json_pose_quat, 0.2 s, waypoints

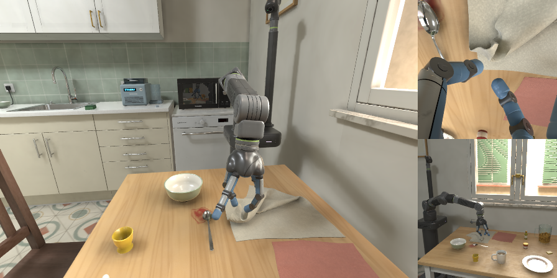R 696 -200 74, 15 -10 -98, 71 70 3, 20, tips 0 -18 146, 113 0 131, 0 18 147, -112 0 131. Camera 1134 -324 401, -95 9 -30, 10 99 -2
{"arm": {"position": [0.696, -0.200, 0.074], "rotation": [0.090, 0.384, 0.919, -0.019], "gripper": 0.020, "thumb": [0.000, -0.018, 0.146], "index": [0.113, 0.000, 0.131], "middle": [0.000, 0.018, 0.147], "ring": [-0.112, 0.000, 0.131]}}

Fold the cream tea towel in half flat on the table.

{"arm": {"position": [0.704, -0.212, 0.090], "rotation": [0.205, 0.345, 0.914, -0.064], "thumb": [0.000, -0.018, 0.147], "index": [0.115, 0.000, 0.128], "middle": [0.000, 0.019, 0.147], "ring": [-0.114, 0.000, 0.129]}}
